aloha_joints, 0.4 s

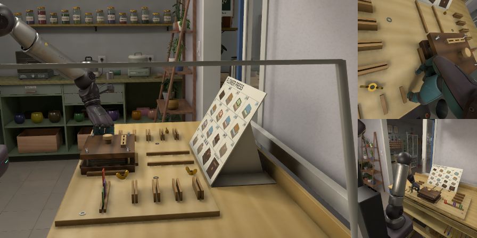R joints -10 24 24 104 -42 57 104, 476 165 37, -15 15 -98, 66 -72 -21, 34, tips 15 13 125, 15 81 125, 6 44 74, -10 40 66, -21 39 60. Torso joints 631. Base. Camera 615 -1172 427, 10 97 -23, 99 -11 -1
[-0.178, 0.411, 0.419, 1.821, -0.727, 0.994, 1.809, 0.36, 0.015, 0.013, 0.125, 0.015, 0.081, 0.125, 0.006, 0.044, 0.074, -0.010, 0.040, 0.066, -0.021, 0.039, 0.060, 0.631, 0.000, 0.000, 0.000]

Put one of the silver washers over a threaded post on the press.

[-0.192, 0.422, 0.418, 1.810, -0.733, 0.994, 1.825, 0.36, 0.015, 0.013, 0.125, 0.015, 0.081, 0.125, 0.006, 0.044, 0.075, -0.010, 0.041, 0.066, -0.022, 0.039, 0.060, 0.632, 0.000, 0.000, 0.000]
